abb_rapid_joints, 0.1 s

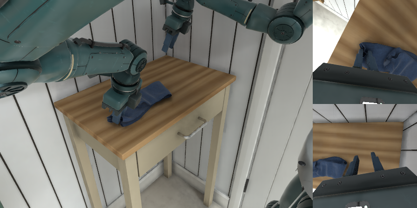R joints 35 12 -18 77 22 -85 -2, 600 -193 912, 36 11 -92, 30 -95 0, 36. L joints 58 31 -96 92 38 -65 99, 478 125 817, 36 3 -93, 36 -93 11, 13. Torso joints 495. Base. Camera 8 390 1192, 64 -55 -54, -67 -74 -3
T_ROB_R: MoveAbsJ [35.2,11.7,-18.0,77.0,21.5,-85.3,-2.5], vmax, fine, tool0;
T_ROB_R: g_MoveTo 36.2;
T_ROB_L: MoveAbsJ [57.8,30.9,-95.6,92.2,37.7,-65.4,98.6], vmax, fine, tool0;
T_ROB_L: g_MoveTo 13.0;
Set_torso [494.5];
Set_base [0.0,0.0,0.0];

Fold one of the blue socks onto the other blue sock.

T_ROB_R: MoveAbsJ [35.3,11.7,-18.0,76.9,21.5,-85.4,-2.5], vmax, fine, tool0;
T_ROB_L: MoveAbsJ [57.6,29.5,-95.5,90.8,37.6,-65.5,98.7], vmax, fine, tool0;
T_ROB_L: g_MoveTo 6.0;
Set_base [0.0,-0.2,0.0];
